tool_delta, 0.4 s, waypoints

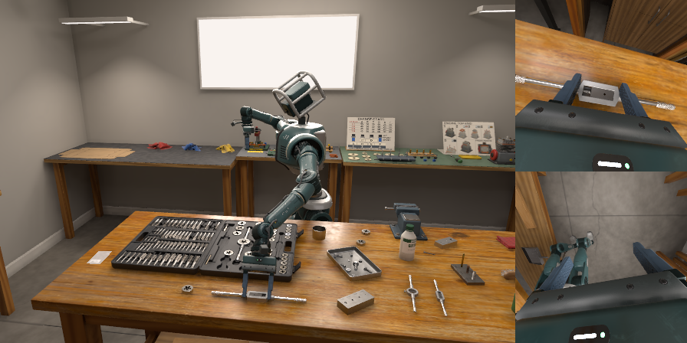R -70 516 2262, 0 100 -1, -7 1 100, 110. L -7 733 1032, -10 76 -64, -99 -1 15, 70. Base. Camera 756, 0 29 96, 100 1 0

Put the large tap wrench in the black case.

R500500500 L508500490500500500490
